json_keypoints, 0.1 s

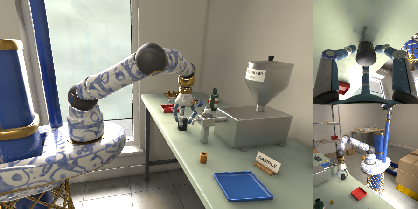R 504 -52 40, -2 1 -100, -97 24 2, 52, tips 0 -34 146, 29 17 146, -29 17 146. Base. Camera 16 -754 396, 42 86 -30, 90 -43 2
{"arm": {"points": [506.0, -53.0, 160.3, 539.1, -60.5, 39.7, 469.1, -43.5, 40.9], "thumb": [0.0, -34.2, 146.2], "index": [29.3, 16.8, 146.4], "middle": [-29.5, 17.1, 146.1]}, "base": [0.0, 0.0, 0.000]}

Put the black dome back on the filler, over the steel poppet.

{"arm": {"points": [505.7, -53.3, 158.2, 541.2, -61.2, 37.6, 467.3, -43.2, 38.7], "thumb": [0.0, -35.9, 146.7], "index": [31.5, 17.9, 146.8], "middle": [-31.5, 17.9, 146.5]}, "base": [0.1, -0.1, 0.000]}
